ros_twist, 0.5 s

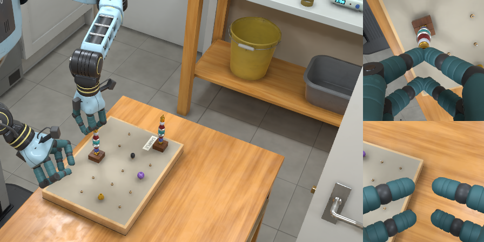R 526 -240 1102, 67 24 -70, 34 -94 0, 14, tips 19 -15 109, 19 15 109, -19 15 109, -19 -15 109. L 447 -27 1048, 0 0 -100, 95 -33 0, 0, tips 19 6 130, 19 -5 130, -19 -4 130, -19 5 130. Base. Camera 1072 -954 2086, -27 70 -67, 90 42 8

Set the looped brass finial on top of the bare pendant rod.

right_twist: {linear: {x: 0.000, y: 0.000, z: 0.000}, angular: {x: 0.00, y: 0.00, z: 0.00}}
right_gripper: {position: 0.014}
right_thumb: {thumb_x: 0.000, thumb_y: 0.000, thumb_z: 0.000}
right_index: {index_x: 0.000, index_y: 0.000, index_z: 0.000}
right_middle: {middle_x: 0.000, middle_y: 0.000, middle_z: 0.000}
right_ring: {ring_x: 0.000, ring_y: 0.000, ring_z: 0.000}
left_twist: {linear: {x: -0.020, y: 0.033, z: 0.000}, angular: {x: 0.00, y: 0.00, z: -2.13}}
left_gripper: {position: 0.000}
left_thumb: {thumb_x: 0.000, thumb_y: 0.000, thumb_z: 0.000}
left_index: {index_x: 0.000, index_y: 0.000, index_z: 0.000}
left_middle: {middle_x: 0.000, middle_y: 0.000, middle_z: 0.000}
left_ring: {ring_x: 0.000, ring_y: 0.000, ring_z: 0.000}
cmd_vel: {linear: {x: 0.000, y: 0.000}, angular: {z: 0.000}}
